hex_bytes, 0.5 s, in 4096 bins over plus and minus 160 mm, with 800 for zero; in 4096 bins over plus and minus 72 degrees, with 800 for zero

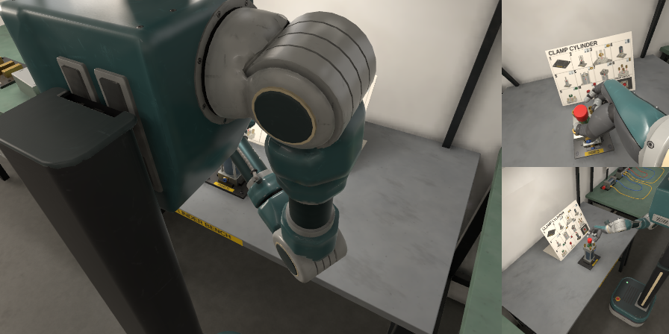R -89 534 787, -38 71 59, 85 3 52, 32, tips 15 14 124, 15 79 125, 6 44 74, -10 40 66, -21 39 60. Base. Camera 771, -4 67 74, 100 6 0

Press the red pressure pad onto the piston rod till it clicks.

8537EB417800800800AAA800800800800800800800800800800800800800800800800800800
